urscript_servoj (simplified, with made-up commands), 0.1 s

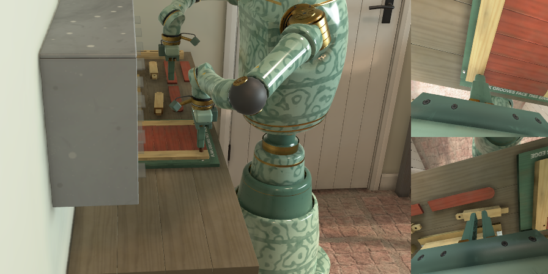R joints 70 70 -83 135 -140 102 43, 327 -274 114, 0 0 -100, 14 99 0, 12. L joints 75 41 -100 126 92 -97 110, 328 143 53, 0 -1 -100, -14 -99 1, 0. Torso joints 344. Base. Camera 776 1682 867, -26 -86 -44, -96 27 4
right: servoj([1.2268, 1.2138, -1.4412, 2.3582, -2.4432, 1.7738, 0.7444])
right: rq_move(227)
left: servoj([1.3086, 0.7210, -1.7407, 2.2036, 1.6025, -1.6892, 1.9199])
left: rq_move(255)
set_torso([0.344])
set_base([0.000, 0.000, 0.0000])

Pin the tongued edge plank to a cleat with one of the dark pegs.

right: servoj([1.2263, 1.2132, -1.4414, 2.3555, -2.4425, 1.7728, 0.7429])
left: servoj([1.3464, 0.6947, -1.7157, 2.1646, 1.6379, -1.6978, 1.9020])
left: rq_move(220)
set_base([0.000, 0.000, 0.0003])
